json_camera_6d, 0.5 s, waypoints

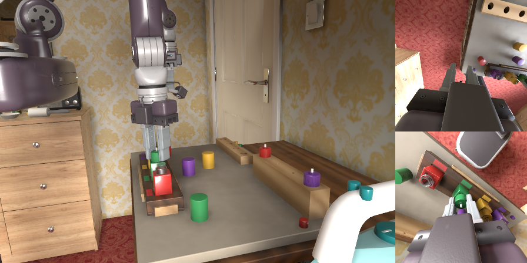R -91 51 640, 5 97 23, -87 -7 49, 27. L -98 -150 974, 5 97 23, 24 21 -95, 27. Base. Camera 291, -4 -97 -22
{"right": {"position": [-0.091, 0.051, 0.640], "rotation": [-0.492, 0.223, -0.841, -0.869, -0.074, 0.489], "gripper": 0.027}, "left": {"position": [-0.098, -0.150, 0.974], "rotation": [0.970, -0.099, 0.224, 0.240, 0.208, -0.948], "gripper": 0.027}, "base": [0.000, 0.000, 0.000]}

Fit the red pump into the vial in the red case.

{"right": {"position": [-0.091, 0.051, 0.642], "rotation": [-0.498, 0.225, -0.838, -0.866, -0.078, 0.494], "gripper": 0.042}, "left": {"position": [-0.098, -0.150, 0.975], "rotation": [0.970, -0.098, 0.224, 0.240, 0.208, -0.948], "gripper": 0.027}, "base": [0.000, 0.000, 0.000]}
